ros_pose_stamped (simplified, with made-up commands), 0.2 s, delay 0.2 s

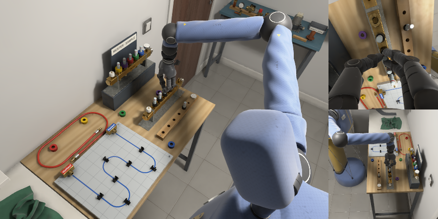R 774 -443 165, 0 -1 -100, -100 10 0, 0, tips 0 -13 176, 15 8 177, -15 11 177. Camera 84 302 1118, 45 -49 -75, -67 -74 9
pose: {position: {x: 0.7739, y: -0.4428, z: 0.1650}, orientation: {x: 0.672, y: -0.740, z: 0.001, w: 0.004}}
gripper: {position: 0.0000}
thumb: {thumb_x: 0.0000, thumb_y: -0.0126, thumb_z: 0.1758}
index: {index_x: 0.0152, index_y: 0.0082, index_z: 0.1772}
middle: {middle_x: -0.0152, middle_y: 0.0106, middle_z: 0.1774}

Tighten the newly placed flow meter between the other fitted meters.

pose: {position: {x: 0.7723, y: -0.4449, z: 0.1651}, orientation: {x: 0.343, y: -0.939, z: 0.003, w: 0.005}}
thumb: {thumb_x: 0.0000, thumb_y: -0.0004, thumb_z: 0.1701}
index: {index_x: 0.0152, index_y: -0.0004, index_z: 0.1734}
middle: {middle_x: -0.0152, middle_y: 0.0014, middle_z: 0.1737}
